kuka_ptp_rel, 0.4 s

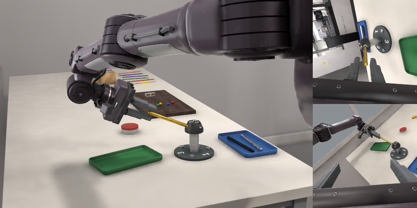R joints 6 71 -6 136 -36 17 -83, 410 -71 311, 29 92 -28, 82 -39 -42, 110. L joints 80 35 -107 24 -60 83 88, 631 302 144, 15 -90 -42, 19 44 -88, 22. Torso joints 782. Camera -498 449 477, 95 -14 -26, -15 -99 -2

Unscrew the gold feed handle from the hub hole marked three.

L: PTP_REL {A1 0.32, A2 7.75, A3 1.52, A4 13.14, A5 15.85, A6 -5.36, A7 -32.52}
